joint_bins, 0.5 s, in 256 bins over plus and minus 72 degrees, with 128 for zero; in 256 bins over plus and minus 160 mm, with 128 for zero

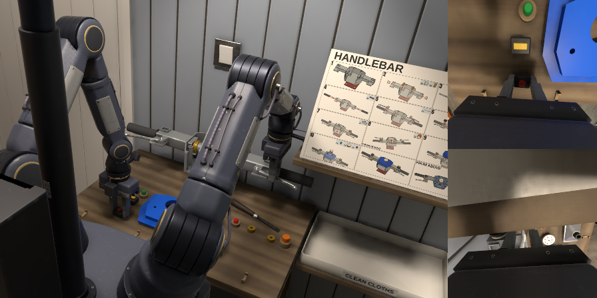R joints -16 49 -26 73 -2 60 92, 577 -225 163, -1 -3 -100, -100 4 0, 26. L joints -15 47 -16 124 -33 14 32, 361 170 23, -1 0 -100, -8 -100 0, 33. Torso joints 560. Base. Camera -473 -458 850, 81 31 -50, 40 -91 9

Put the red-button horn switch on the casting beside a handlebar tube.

126 123 129 128 126 133 123 59 129 118 132 129 130 138 125 0 128 128 128 128
